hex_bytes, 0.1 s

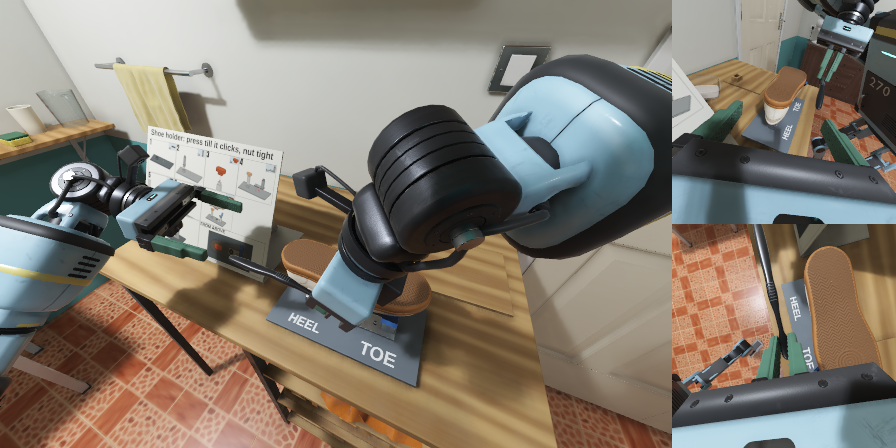R -12 267 175, -35 91 20, 43 -3 90, 12. L -198 260 306, 95 26 -14, -15 2 -99, 110. Base. Camera 465, 0 64 77, 100 0 0

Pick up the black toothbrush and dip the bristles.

80B92B7BC80386F807FFF800800800800800800008800800800
